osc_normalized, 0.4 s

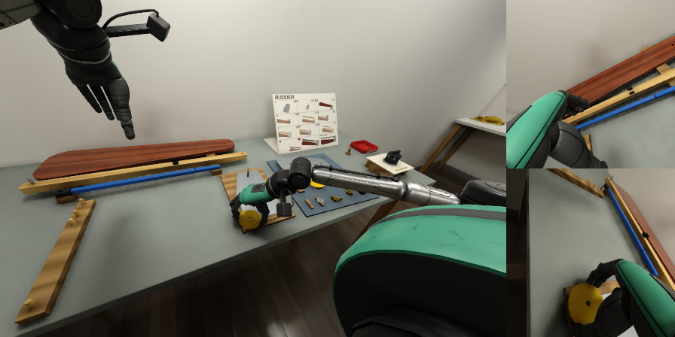R 389 -255 26, 1 0 -100, 78 63 1, 63, tips 15 7 124, 24 83 125, 7 87 125, -10 40 61, -21 40 55. L 575 -38 292, 0 0 -100, -100 0 0, 96, tips 15 12 123, 21 -106 124, 4 -106 125, -13 -107 122, -28 -104 102. Base. Head -35 30. Camera 132 -52 447, 64 -50 -58, -57 -82 7

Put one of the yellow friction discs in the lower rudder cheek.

[-0.007, 0.005, 0.069, 0.000, 0.000, 0.000, -0.24, 0.001, -0.010, 0.000, 0.002, 0.009, 0.000, 0.001, 0.009, 0.001, 0.001, 0.002, 0.010, -0.002, 0.001, 0.013, 0.000, 0.000, 0.000, 0.000, 0.000, 0.000, -1.00, 0.000, 0.000, 0.000, 0.000, 0.000, 0.000, 0.000, 0.000, 0.000, 0.000, 0.000, 0.000, 0.000, 0.000, 0.000, 0.000, 0.000, 0.000, 0.000, 0.000]
